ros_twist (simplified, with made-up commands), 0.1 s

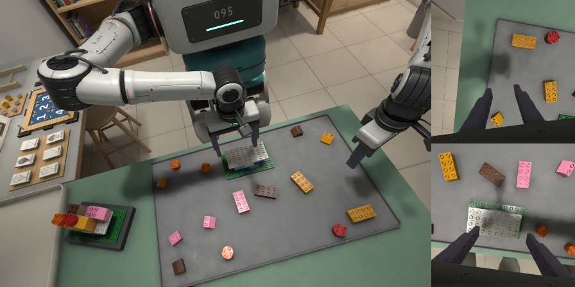R 366 -45 872, 0 0 -100, 1 -100 0, 102. L 504 263 882, 0 0 -100, 33 -94 0, 48. Base. Camera 718 -96 1470, -54 -1 -84, 21 97 -15

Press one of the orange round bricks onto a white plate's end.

right_twist: {linear: {x: 0.015, y: -0.242, z: -0.002}, angular: {x: 0.01, y: 0.00, z: 0.05}}
right_gripper: {position: 0.062}
left_twist: {linear: {x: 0.000, y: 0.000, z: 0.000}, angular: {x: 0.00, y: 0.00, z: 0.00}}
left_gripper: {position: 0.048}
cmd_vel: {linear: {x: 0.000, y: 0.000}, angular: {z: 0.00}}
